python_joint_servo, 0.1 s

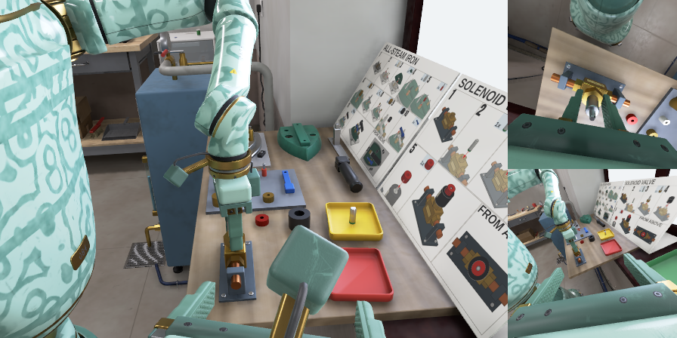R joints 17 55 1 111 -87 87 -82, 434 -249 236, 17 92 -36, 98 -20 -4, 110. L joints 108 20 -122 117 105 -71 126, 377 71 75, -1 -1 -100, -18 98 -1, 35. Torso joints 298. Camera 421 -467 465, -1 90 -45, 100 -1 -5
right.servo_j([0.299, 0.965, 0.026, 1.943, -1.513, 1.525, -1.432])
right.gripper.move(0.110)
left.servo_j([1.888, 0.351, -2.124, 2.042, 1.832, -1.232, 2.192])
left.gripper.move(0.035)
torso.move(0.298)

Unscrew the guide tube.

left.servo_j([1.918, 0.326, -2.158, 2.039, 1.843, -1.194, 2.533])
left.gripper.move(0.000)
